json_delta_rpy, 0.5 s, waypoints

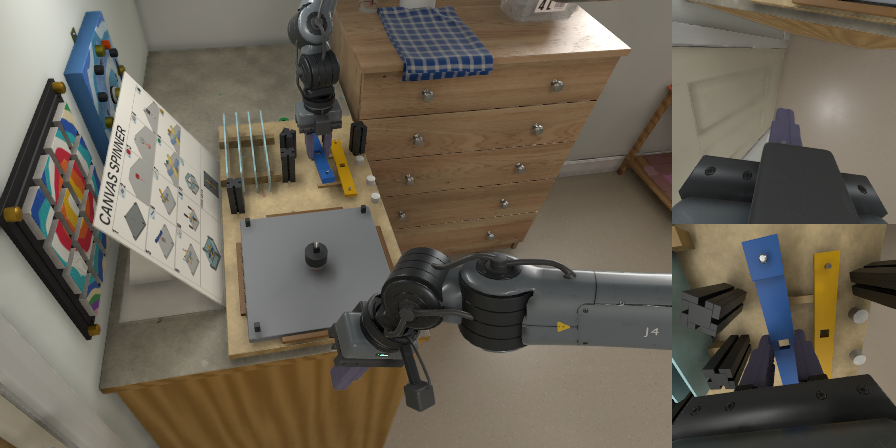R 223 -333 878, 0 -1 -100, -100 -7 0, 28. L 291 250 965, 37 0 -93, -93 0 -37, 0. Base. Camera 373 506 1572, -16 -65 -74, -98 19 4

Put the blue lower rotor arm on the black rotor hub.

{"right": {"position": {"x": 13.5, "y": 68.7, "z": 50.0}, "rotation": {"roll": -0.1, "pitch": 0.2, "yaw": 0.0}, "grip": 0.00}, "left": {"position": {"x": 0.7, "y": 0.6, "z": 0.9}, "rotation": {"roll": 0.1, "pitch": 0.0, "yaw": 0.4}}, "base": {"forward": 0.3, "left": -0.2, "turn_left": 0.0}}
